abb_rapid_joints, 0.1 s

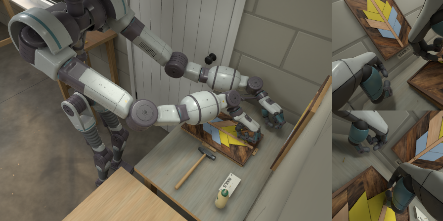R joints 68 -2 -77 55 11 -72 66, 848 144 892, 14 -21 -97, 99 -6 16, 0, tips 24 44 133, 27 73 135, 9 54 92. L joints 50 14 1 45 74 -45 -72, 958 284 914, 49 -29 -82, -70 44 -57, 3, tips 24 -41 133, 27 -75 135, 9 -54 92. Torso joints 569. Base. Camera 804 -719 1897, -30 62 -73, 89 46 3
T_ROB_R: MoveAbsJ [67.6,-1.7,-76.7,55.0,11.4,-72.4,65.7], vmax, fine, tool0;
T_ROB_R: g_MoveTo 0.0;
T_ROB_R: Set_thumb [23.9,44.1,133.3];
T_ROB_R: Set_index [26.8,73.1,135.3];
T_ROB_R: Set_middle [8.6,54.2,92.4];
T_ROB_L: MoveAbsJ [50.1,14.3,0.9,45.2,73.8,-45.2,-71.8], vmax, fine, tool0;
T_ROB_L: g_MoveTo 2.8;
T_ROB_L: Set_thumb [24.2,-41.4,132.9];
T_ROB_L: Set_index [27.0,-74.8,135.1];
T_ROB_L: Set_middle [8.5,-54.5,92.5];
Set_torso [568.9];
Set_base [0.0,0.0,0.0];

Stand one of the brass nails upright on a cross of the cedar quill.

T_ROB_R: MoveAbsJ [68.7,-1.7,-79.5,54.2,13.4,-71.4,67.4], vmax, fine, tool0;
T_ROB_R: Set_thumb [24.0,43.6,133.4];
T_ROB_R: Set_index [26.5,73.2,135.3];
T_ROB_R: Set_middle [9.0,54.7,92.2];
T_ROB_L: MoveAbsJ [50.2,14.3,0.9,45.0,73.8,-45.2,-71.9], vmax, fine, tool0;
T_ROB_L: g_MoveTo 3.2;
T_ROB_L: Set_thumb [24.2,-41.5,132.9];
T_ROB_L: Set_index [27.0,-74.8,135.0];
T_ROB_L: Set_middle [8.5,-54.4,91.9];
Set_base [-0.2,0.1,0.0];
